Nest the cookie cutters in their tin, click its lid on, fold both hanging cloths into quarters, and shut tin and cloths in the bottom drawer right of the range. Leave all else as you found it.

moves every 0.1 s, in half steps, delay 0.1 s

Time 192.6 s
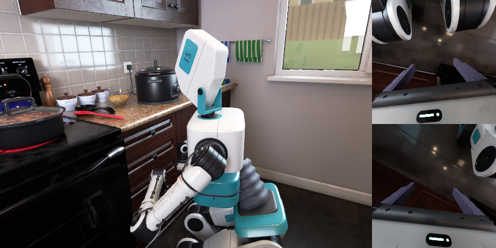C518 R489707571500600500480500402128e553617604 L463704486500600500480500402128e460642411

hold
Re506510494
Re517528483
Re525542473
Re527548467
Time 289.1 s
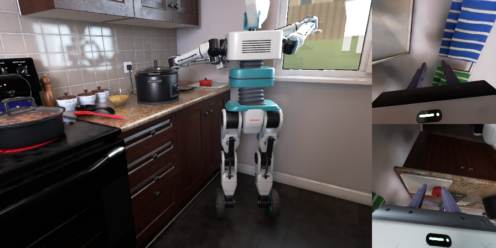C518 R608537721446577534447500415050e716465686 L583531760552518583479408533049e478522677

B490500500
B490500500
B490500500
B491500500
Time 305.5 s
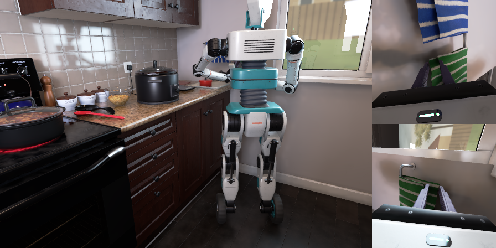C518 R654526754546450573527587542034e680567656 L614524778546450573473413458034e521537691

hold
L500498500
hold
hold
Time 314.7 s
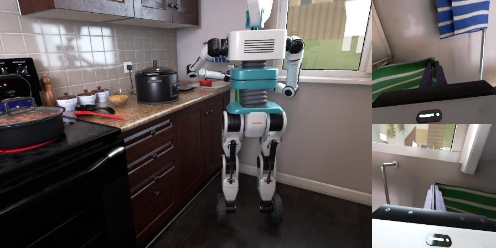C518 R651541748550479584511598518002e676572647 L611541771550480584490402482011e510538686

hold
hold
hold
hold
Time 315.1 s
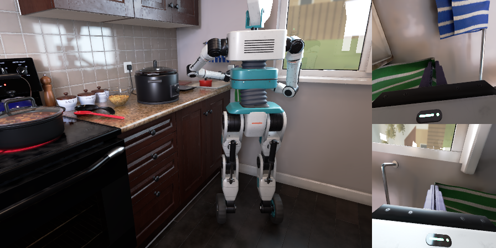C518 R651541748550479584511598518002e676572647 L611541771550480584490402482011e510538686

hold
hold
hold
hold
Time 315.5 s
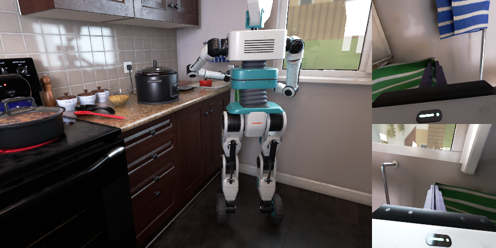C518 R651541748550479584511598518002e676572647 L611541771550480584490402482011e510538686

hold
hold
hold
hold
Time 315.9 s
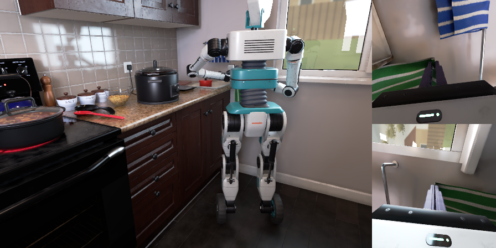C518 R651541748550479584511598518002e676572647 L611541771550480584490402482011e510538686

hold
hold
hold
hold
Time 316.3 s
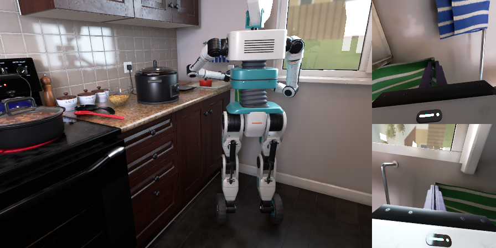C518 R651541748550479584511598518002e676572647 L611541771550480584490402482011e510538686

hold
Le502486510
Le503470520
Le503462524
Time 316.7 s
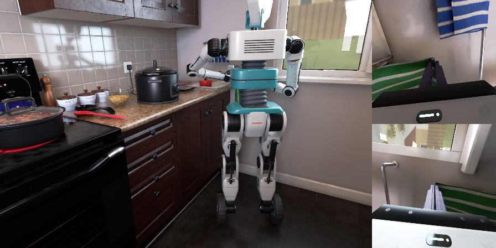C518 R651541748550479584511598518002e676572647 L611541771550479584489402482011e510536687

Le505462524
L500500500500498500500e507466520
R500500498496496504500 L496500494496494502500e504480510
R500500496492490506500 L495500486492490504500
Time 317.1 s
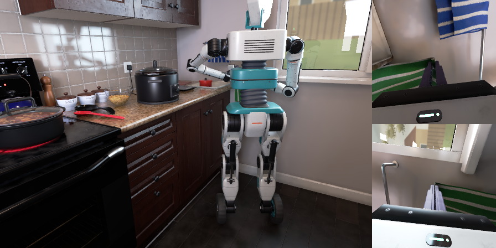C518 R651541748549480585510598518002e676572647 L611541771549480585490402482011e511528692

R500500494488486506500 L491498478488486506500
R502500494486484507500 L491498472486484507500
R500500494484484507500 L489500468484484507500
R500500492482484507500 L487500467484482507500
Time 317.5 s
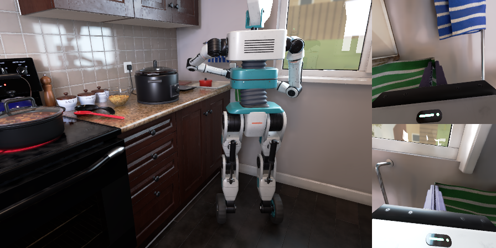C518 R651541746539493592503600507002e682572643 L608541764539493592497400493010e510527692

R498500494482482507500 L487500467482482507500
R498500494482482505500 L491500466482482507500e522494513
R498500494482482505500 L491500466482480505500
R498500494482482505500 L491500466482480505500
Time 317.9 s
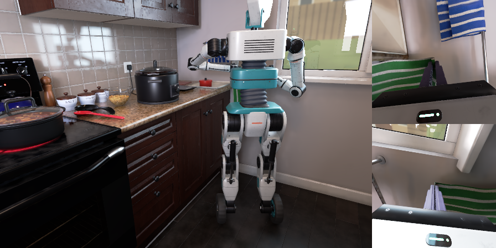C518 R651541745526508596498600492002e687571641 L606541757525508596502400508010e514526694

R496500494480482505500 L491500466480482503500
R496500494480482503500 L491500466480482503500
R496500494480482503500 L491500466482480503500
R496500494480482503500 L493500466482480501500
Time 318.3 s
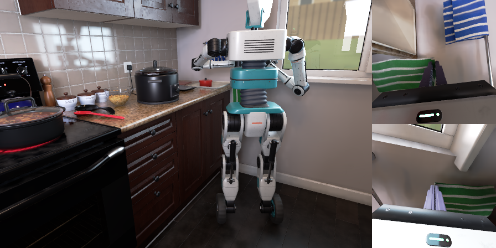C518 R650541743512523596497597477002e693568643 L604541749512523597503403523010e522527697

R494500494480482501500 L493500466480482501500e546502512
R494502496482482499500 L493500468480482501500e544496514
R494502496484486499500 L495500472484484501500e542488514
R494500496486488501500 L503500474486488499500e537432529
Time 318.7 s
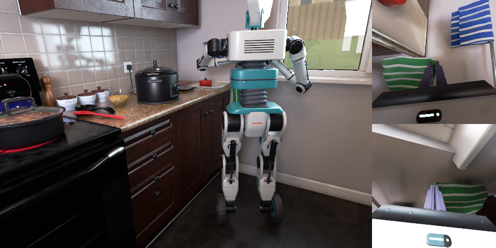C518 R649541742501535594500594465002e697565647 L602541742500536593500407536010e529528698

R494500496484486499500 L501500474486488497500e538356541
R494500496482484499500 L491500472482482499500e541336532
R492498494482484499500 L487498467478480499500e538378511
R490494492482484497500 L489492468478482497500e532422499
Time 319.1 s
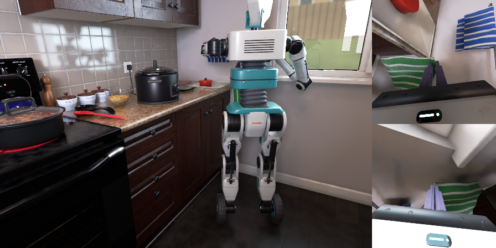C518 R648541741491547588505588454002e700562652 L602541736491545589495411545010e538503705

R486484491484484497500 L489486470482484497500e520444497
R482472491486488497500 L487474473486488499500e508446494
R480460489488492498500 L483460477488492500500e492444492
R476446489492496498500 L479446481492496498497e479430485
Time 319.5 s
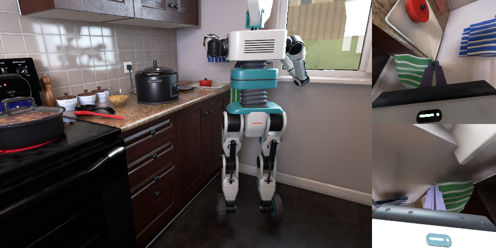C518 R645536739483557581512582445002e700556661 L599536730482556581489417555009e543488705

R474438489494498500500e481442577 L477438485494498498500e471416477
R472434487496500500500e495422576 L474434487e467412469
R474430487496500498500e499410570 L474432487496500500500e463414461
R472430487e510392562 L472430487494500500500e460416454
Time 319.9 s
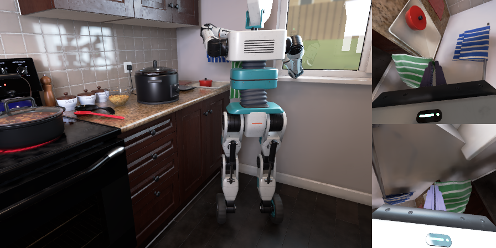C518 R638520736483560578513580441002e696539682 L593520726482560578487420558009e535465697

R472430487496500500500e522378551 L472430487e460422446
R474432487494500500500e519378539 L472430487496500500500e460428440
R474434487e507390528 L474434487496500500500e460434438
R476438489496498500500e501408518 L476440489496498500500e466442439
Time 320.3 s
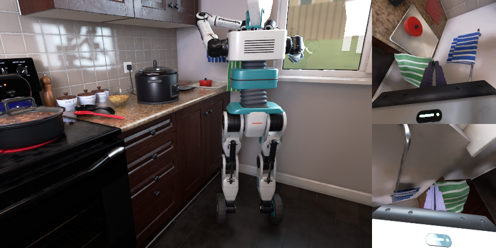C518 R633506733484562576513578439002e698518690 L587506723483562576487422561009e528453688

R480450491e496428512 L482450491e474456447
R486464493e496450506 L488464494498500500500e479476467
R492476496e498468502 L492478498
R496488498 L496490500
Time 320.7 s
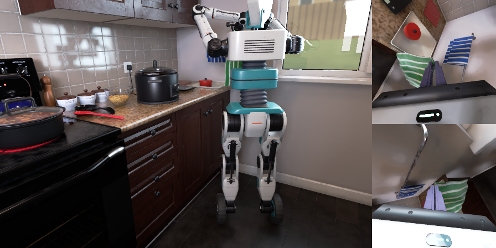C518 R629496731484564575514577438002e698500693 L584496721483564575486423563009e521443676

R498498500498500500500
hold
hold
L498500500
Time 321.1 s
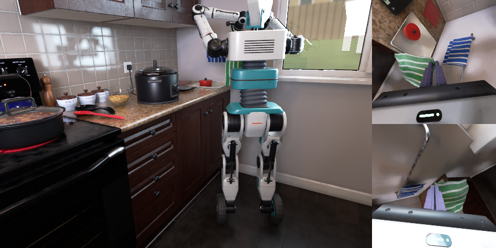C518 R629496731484564575514577437002e697499693 L584496721483564575486423562009e521443676

hold
L500500500
hold
hold
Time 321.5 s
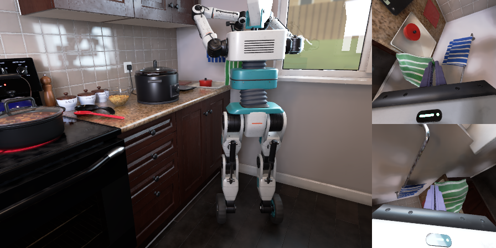C518 R629496731484564575514577437002e697499693 L583496721483564575486423562009e521443676

hold
hold
hold
hold
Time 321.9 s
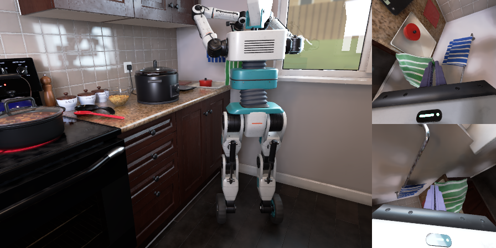C518 R629496731484564575514577437002e697499693 L583496721483564575486423562009e521443676

B499500503
B497500511
B494500523
B491500534
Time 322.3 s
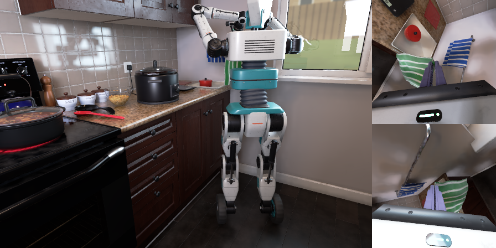C518 R625496731481564574516577438002e694499695 L580496719480564574484423562009e519443672

L496500498 B488499544
R498500498 B486499553
B484499561
R498500500 B482499567
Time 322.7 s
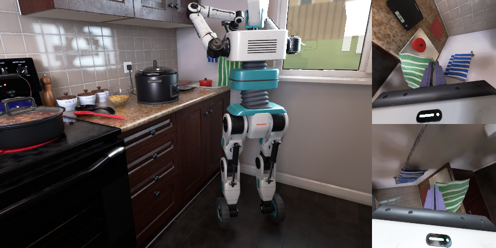C518 R606496727469564570526577441002e680499702 L563496708468564570475423559009e510443651

B481499572
B480499575
R500498500500498500500 B479499576
B480499575
